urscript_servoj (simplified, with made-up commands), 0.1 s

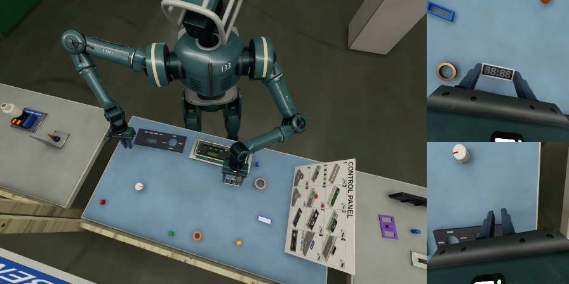R joints 39 113 -77 133 -120 37 49, 277 -449 925, 34 -5 -94, -16 -99 0, 16. L joints 55 29 -67 105 -137 86 51, 493 74 926, 38 -11 -92, -26 -97 1, 69. Torso joints 451. Base. Camera 691 -5 1873, -39 0 -92, 6 100 -2
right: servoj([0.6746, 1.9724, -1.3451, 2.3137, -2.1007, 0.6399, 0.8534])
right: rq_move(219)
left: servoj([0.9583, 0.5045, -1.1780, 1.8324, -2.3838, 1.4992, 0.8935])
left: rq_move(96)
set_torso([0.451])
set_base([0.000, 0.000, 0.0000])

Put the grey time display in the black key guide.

right: servoj([0.6746, 1.9726, -1.3459, 2.3136, -2.1021, 0.6386, 0.8541])
left: servoj([0.9588, 0.5029, -1.1785, 1.8309, -2.3839, 1.5001, 0.8933])
left: rq_move(113)
set_base([-0.009, -0.007, 0.0973])
